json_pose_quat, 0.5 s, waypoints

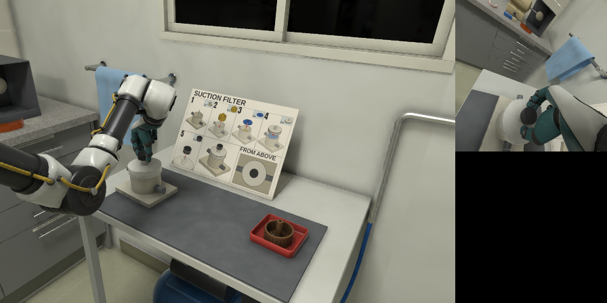R 572 -242 143, 0 -2 -100, 65 76 -1, 40, tips 15 19 125, 23 74 126, 6 74 126, -10 40 66, -21 39 59. Base. Camera -234 -650 568, 89 17 -42, 20 -98 4
{"arm": {"position": [0.572, -0.242, 0.143], "rotation": [0.003, 0.348, 0.937, -0.007], "gripper": 0.040, "thumb": [0.015, 0.019, 0.125], "index": [0.023, 0.074, 0.126], "middle": [0.006, 0.074, 0.126], "ring": [-0.010, 0.040, 0.066], "little": [-0.021, 0.039, 0.059]}, "base": [0.000, 0.000, 0.000]}

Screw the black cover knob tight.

{"arm": {"position": [0.572, -0.242, 0.145], "rotation": [-0.001, 0.174, 0.985, -0.001], "thumb": [0.015, 0.020, 0.125], "index": [0.023, 0.074, 0.125], "middle": [0.006, 0.074, 0.125], "ring": [-0.010, 0.040, 0.065]}, "base": [0.000, 0.000, 0.001]}
